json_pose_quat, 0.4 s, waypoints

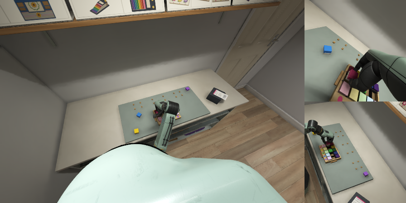R 452 -278 87, 0 -1 -100, 99 -15 0, 15, tips 19 32 148, 21 78 150, 8 54 76, -13 52 67. Base. Camera 96 -34 787, 54 -28 -79, -46 -89 0
{"arm": {"position": [0.452, -0.278, 0.087], "rotation": [0.005, 0.757, 0.653, -0.003], "gripper": 0.015, "thumb": [0.019, 0.032, 0.148], "index": [0.021, 0.078, 0.150], "middle": [0.008, 0.054, 0.076], "ring": [-0.013, 0.052, 0.067]}, "base": [0.000, 0.000, 0.000]}

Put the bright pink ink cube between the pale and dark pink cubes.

{"arm": {"position": [0.452, -0.277, 0.083], "rotation": [0.001, 0.757, 0.654, -0.001], "gripper": 0.000, "thumb": [0.021, 0.045, 0.146], "index": [0.022, 0.066, 0.147], "middle": [0.008, 0.053, 0.077], "ring": [-0.013, 0.051, 0.068]}}
